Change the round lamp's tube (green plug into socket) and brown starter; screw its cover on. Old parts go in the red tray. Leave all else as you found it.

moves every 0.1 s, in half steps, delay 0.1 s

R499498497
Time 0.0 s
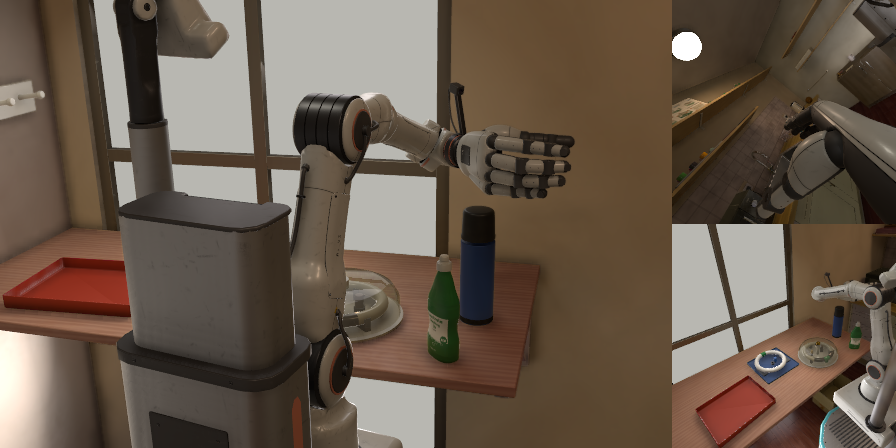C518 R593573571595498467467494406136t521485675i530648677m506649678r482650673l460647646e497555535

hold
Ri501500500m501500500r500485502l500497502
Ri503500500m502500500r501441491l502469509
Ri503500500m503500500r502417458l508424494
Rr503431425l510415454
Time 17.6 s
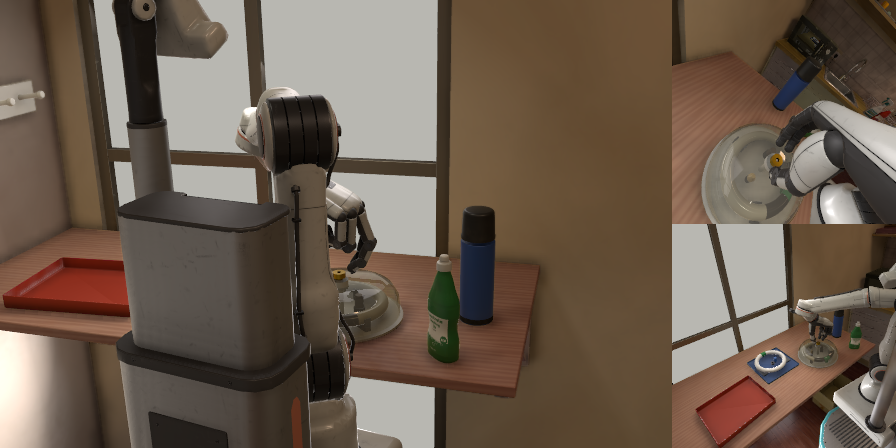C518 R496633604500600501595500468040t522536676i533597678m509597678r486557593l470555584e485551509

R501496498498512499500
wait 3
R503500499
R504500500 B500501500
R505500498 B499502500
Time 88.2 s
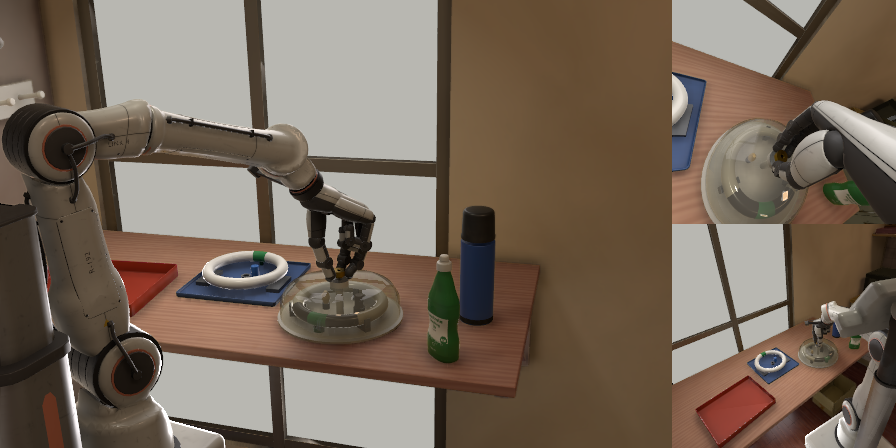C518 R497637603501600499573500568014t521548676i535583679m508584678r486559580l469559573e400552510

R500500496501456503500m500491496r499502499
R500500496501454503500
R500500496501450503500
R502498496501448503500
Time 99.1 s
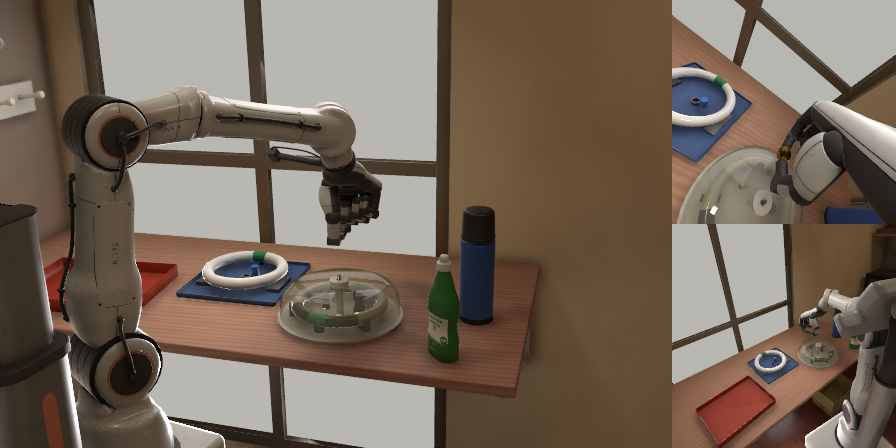C518 R499629625500600499528501596009t524543654i525584657m509564589r485561580l469559572e419552527

R499498586
R499500586
R499500586
R500498584
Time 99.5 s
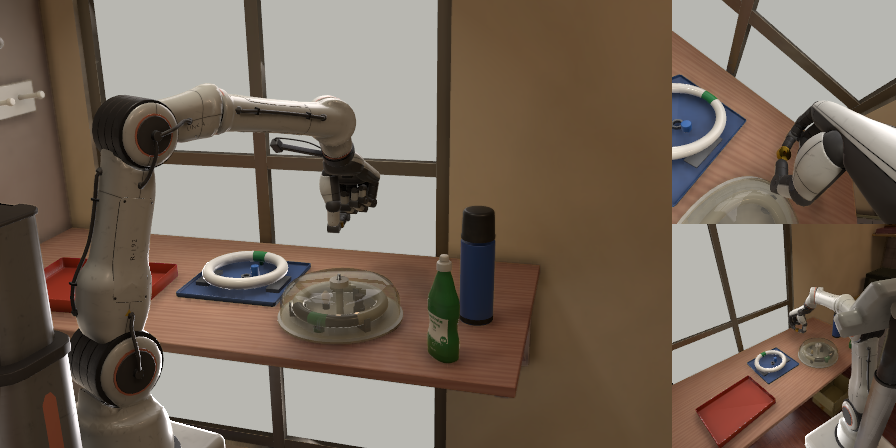C518 R499629644499600498528502596009t524543654i525584657m509564589r485561580l469559572e426555537

R499502582
R498524568
R497550549
R499572523
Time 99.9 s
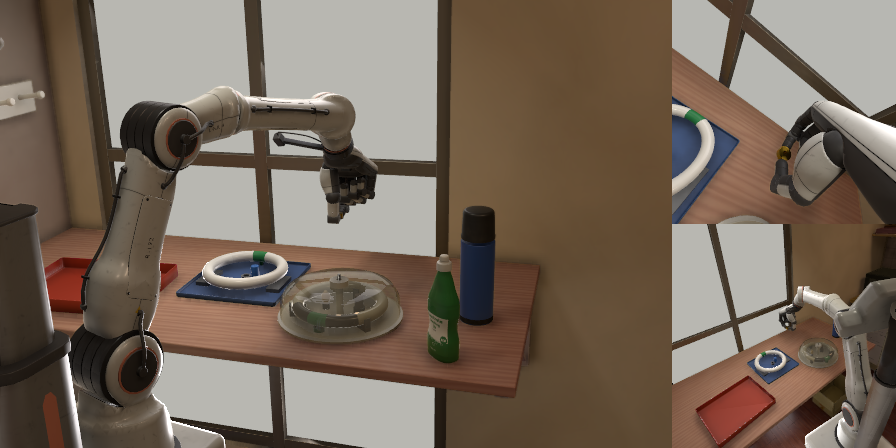C518 R498633660499600498528502596009t524543654i525584657m509564589r485561580l469559572e432559548

R500580504
R499584497
R500580496
R500568496
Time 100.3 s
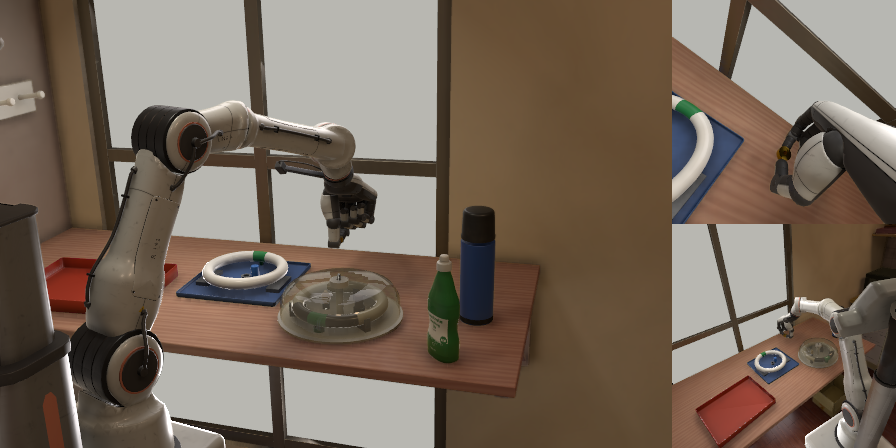C518 R498651663500600499528501596009t524543654i525584657m509564589r485561580l469559572e434561550

R500552496
R499534497
R499522497
R501510498
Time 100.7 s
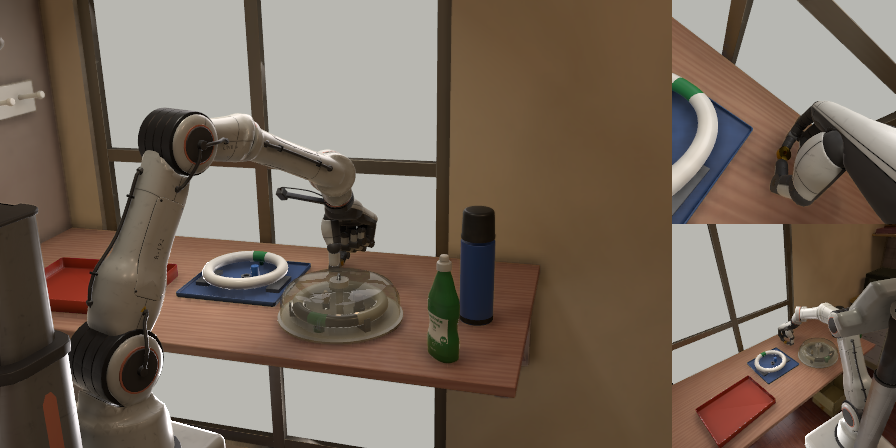C518 R498661663500600500528500596009t524543655i525584657m509564589r485561580l469559572e435562552

hold
hold
hold
R498500499
R498504499
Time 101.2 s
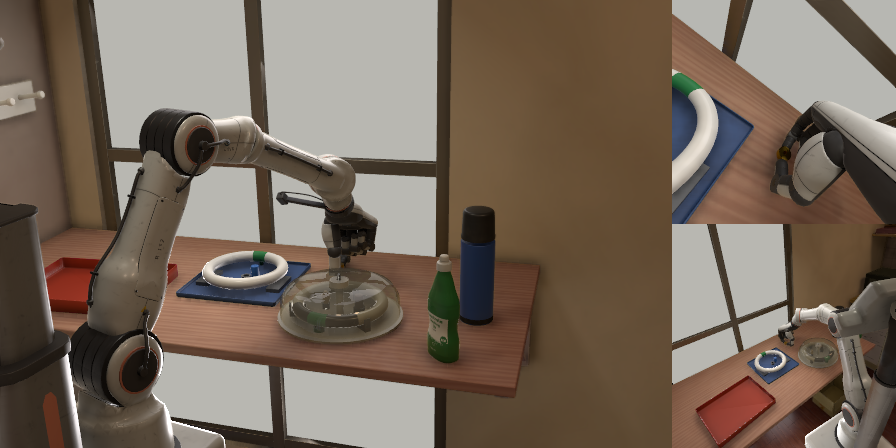C518 R498662663500600500528500596009t524543655i525584657m509564589r485561580l469559572e435562552

R499508497t502507498i501494497
R501510498
R499498497
R499496497
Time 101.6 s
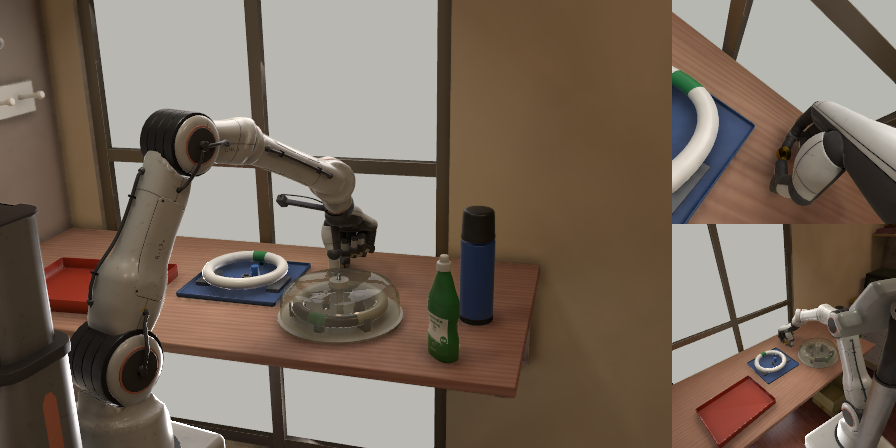C518 R498663663500600500528500596009t525543655i525584656m509564589r485561580l469559572e435562552

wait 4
Rt501506498i501495498
Rt500502499i500498499
Rt500499500i500501500
Rt500499500
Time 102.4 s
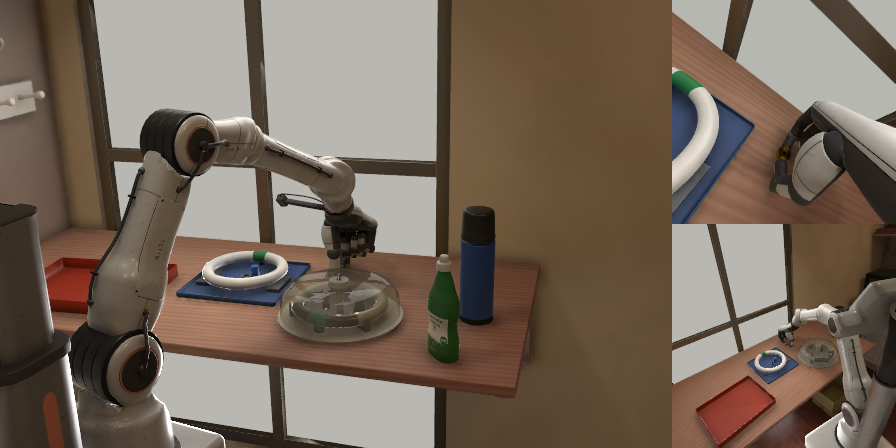C518 R498663662500600500528500596010t525543655i525584656m509564589r485561580l469559572e435562552

Rt500498500i500502500
Rt500498500i500502500
Rt500496500i499505500m500500501r500500501l500500501
Rt499495500i498509500m500499507r500500504l500500504
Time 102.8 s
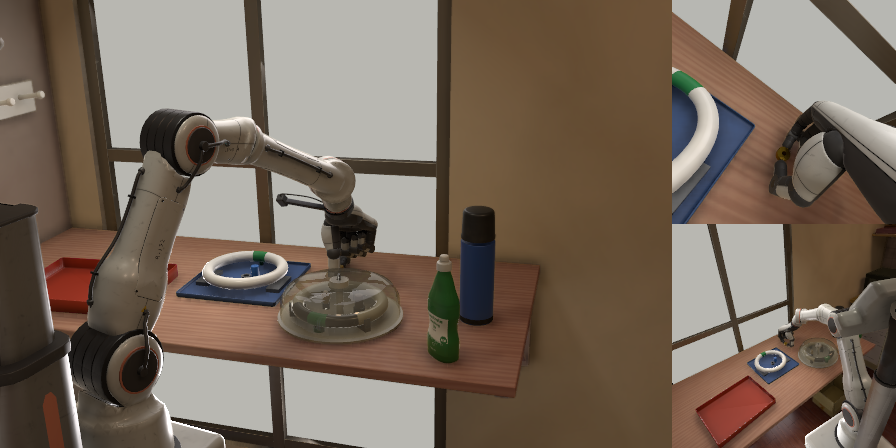C518 R498663662500600500528500596014t525540655i525587656m509564589r485561580l469559572e435562552

Rt499498500i499507500m500499508r500499506l501497507
Rt499501500i499505500m500500508r500497510l501498504
Rm500500508l501497506
Rm500499507r500500503l501499505
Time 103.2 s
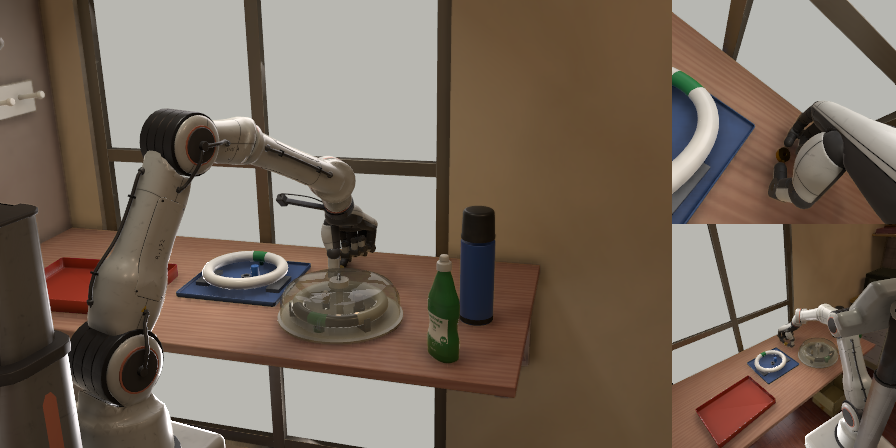C518 R498663663500600500528500596020t524538655i524595656m509563598r486558589l469557578e435562552

Rm500499506r500500503l501498504
Rl501500503
Ri500501501
R501496498t500498500i500503501r500499502
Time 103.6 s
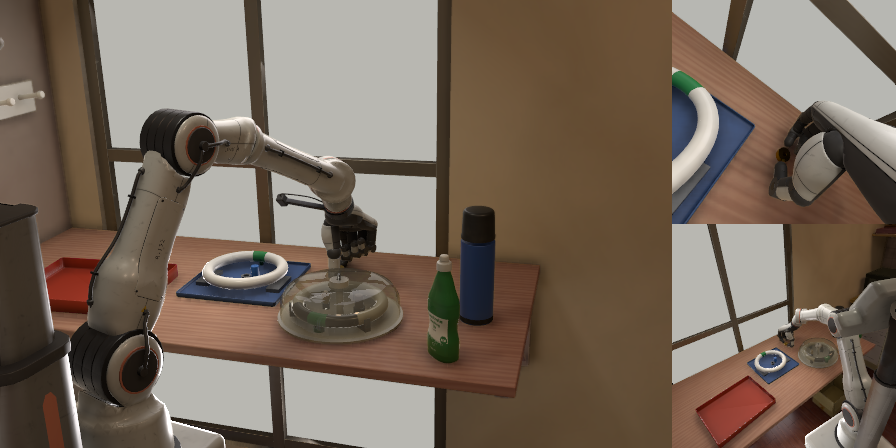C518 R498663663500600500528500596019t524539655i524595656m509562605r486558593l470555584e435562552

R501464498t499494500i499508501r500499501
R500424500i499507500
R500398500i500503500
R500396500i500499499
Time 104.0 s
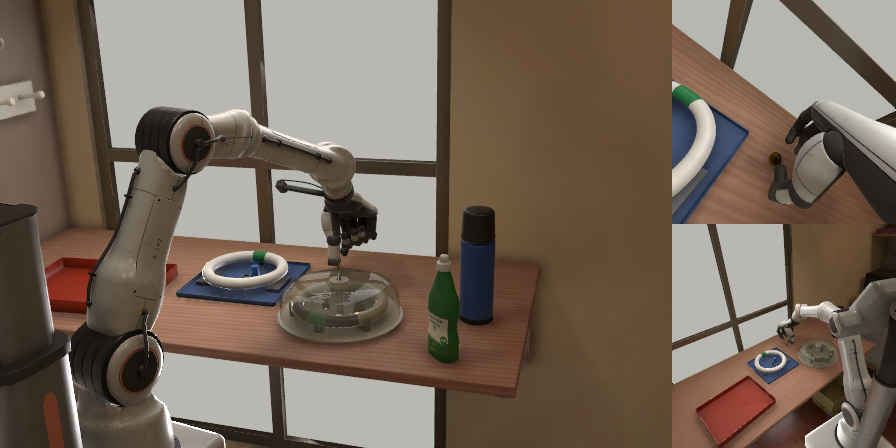C518 R498650663500600500528500596028t523533655i523602657m509562605r486557594l470556585e433560549

R500402494498502499500
R500408485500502496500
R496436472499502487500
R494468463498502473500
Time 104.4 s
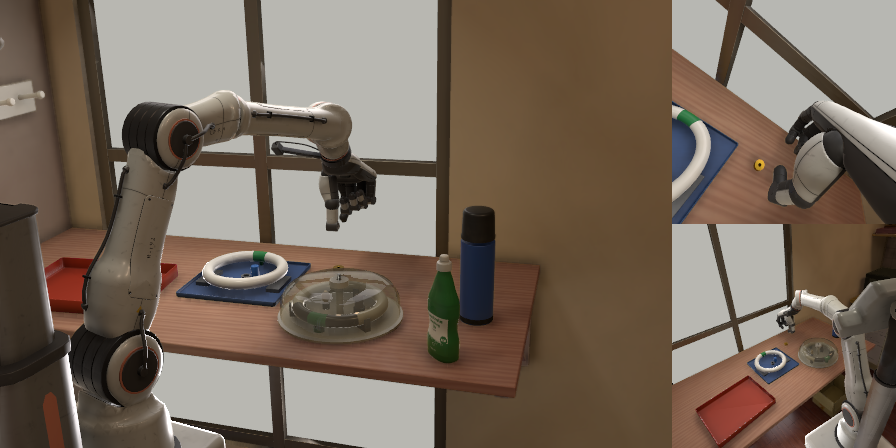C518 R499632659505600500529499596028t523532655i523601656m509562605r486557594l470556585e429557544

R491492453499502467500
R491500442497504464500
R493502432497506464500
R493502423499506465500
